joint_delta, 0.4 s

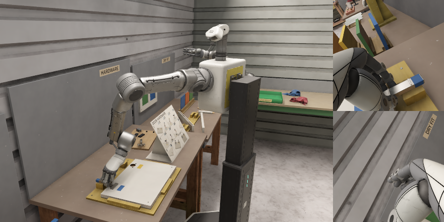R joints -2 66 35 122 -108 37 -74, 534 -386 620, 62 77 11, 78 -62 -4, 104, tips 9 -10 133, 25 112 135, 7 113 135, -11 113 131. L joints 41 93 -97 104 -141 60 -13, 308 661 53, 22 8 -97, 30 -95 -2, 10, tips 17 -38 133, 25 -64 135, 6 -64 134, -12 -47 60. Torso joints 899. Base. Camera -649 1398 809, 59 -75 -31, -79 -61 0

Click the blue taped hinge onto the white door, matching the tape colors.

R497500504499505499496500 L508509501502527501468490t503470487i497516494m500514494r500500500
